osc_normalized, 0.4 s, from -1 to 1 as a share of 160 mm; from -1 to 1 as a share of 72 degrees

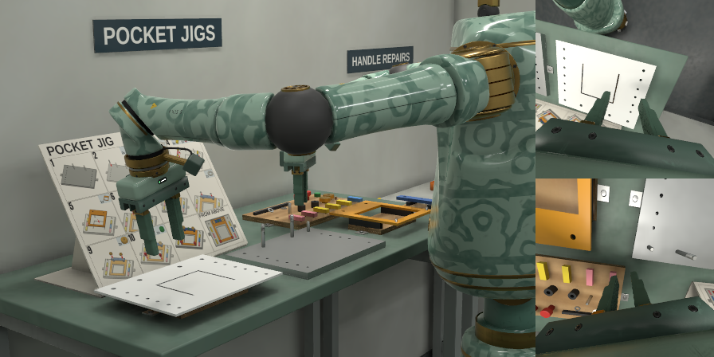R 481 -259 75, -1 0 -100, -1 100 0, 22. L 533 352 134, -8 -19 -98, 34 92 -21, 50. Base. Camera -39 1518 479, 31 -93 -19, -95 -32 -2

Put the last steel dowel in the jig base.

[0.265, -0.459, 0.005, -0.001, -0.002, 0.000, 0.60, 0.000, 0.000, 0.000, 0.000, 0.000, 0.000, 0.09, 0.000, 0.000, 0.000]
